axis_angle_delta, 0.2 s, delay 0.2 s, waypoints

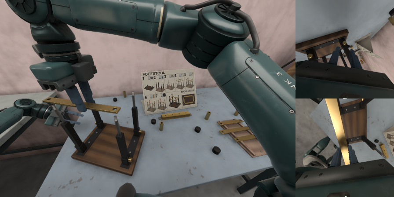R 368 118 332, 0 -1 -100, 92 -39 0, 21. L 562 282 107, 8 -81 -58, 75 -33 57, 31. Base. Head -10 34. Camera 117 -15 502, 82 -14 -56, -17 -98 0

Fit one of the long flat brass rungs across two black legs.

right position: 0.2 0.7 -1.1; rotation: 0.93 -0.35 0.12 0.4; gripper: 0.0
left position: 0.0 -0.1 -0.1; rotation: 0.93 -0.09 0.35 0.5
base: 0.0 0.0 0.0
head: 0.1 0.1
